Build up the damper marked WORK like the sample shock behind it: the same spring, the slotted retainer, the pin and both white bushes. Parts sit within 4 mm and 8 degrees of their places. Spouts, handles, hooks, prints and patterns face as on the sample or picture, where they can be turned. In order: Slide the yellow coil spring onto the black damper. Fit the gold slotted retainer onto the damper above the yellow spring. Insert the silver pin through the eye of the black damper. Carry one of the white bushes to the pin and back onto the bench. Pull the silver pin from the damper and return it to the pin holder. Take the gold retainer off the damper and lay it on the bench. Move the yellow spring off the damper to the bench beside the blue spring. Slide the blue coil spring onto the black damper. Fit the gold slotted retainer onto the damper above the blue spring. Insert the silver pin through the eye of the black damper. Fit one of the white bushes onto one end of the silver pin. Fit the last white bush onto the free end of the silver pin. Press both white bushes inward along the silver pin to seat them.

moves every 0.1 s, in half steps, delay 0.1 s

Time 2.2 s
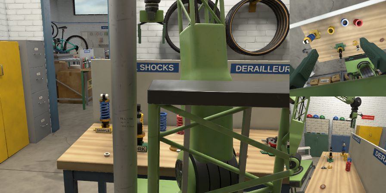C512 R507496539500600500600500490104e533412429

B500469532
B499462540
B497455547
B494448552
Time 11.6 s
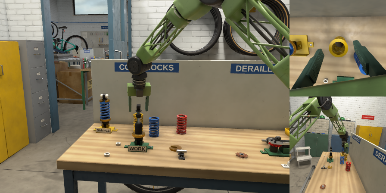C512 R491580536496597524599500514072e561451456

hold
hold
hold
R500508500
R500520500
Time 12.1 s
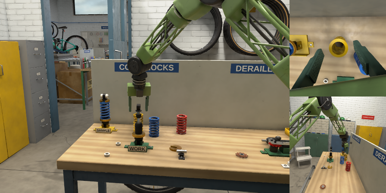C512 R491581536496597524599500514072e561451456

R500538500
R500548500501498498500
R498546501
R500536500
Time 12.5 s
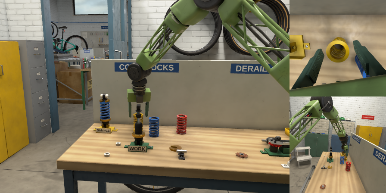C512 R491589536497597524599499515072e559455459

R500524500
R500518500
hold
R500502500
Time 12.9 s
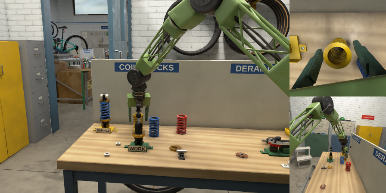C512 R491594536497597524599499515072e557458460

R500500500500500500471
hold
hold
hold
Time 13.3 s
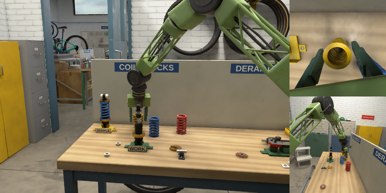C512 R491594536497597524599499515057e557458461

hold
hold
R500498500
R501488498500500500490
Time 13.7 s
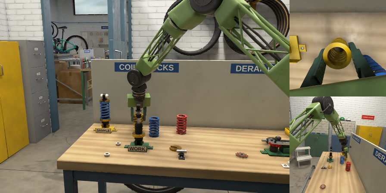C512 R491594536497597524599499515050e557458460

R500472494
R501444482
R501424469
R501410454
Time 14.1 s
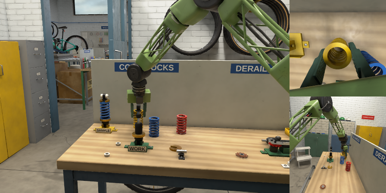C512 R491586534497597524599500515050e559454458

R501410444
R504410437
R502412434
R501416430
